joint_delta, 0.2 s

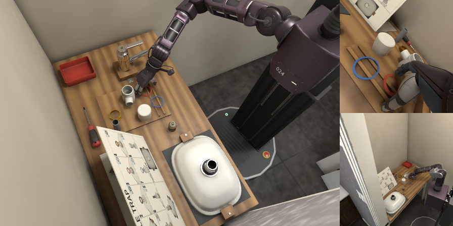R joints 25 75 -51 96 55 -38 32, 444 -398 32, -9 0 -100, 100 -4 -9, 74, tips 13 -4 105, 20 83 105, 5 83 106, -8 34 55, -18 33 50. Torso joints 699. Camera 791 102 1021, -32 -31 -90, -77 63 6

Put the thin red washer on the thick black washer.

R495493498492492507501499t500500500i500500500m500500499r500499500l500500500
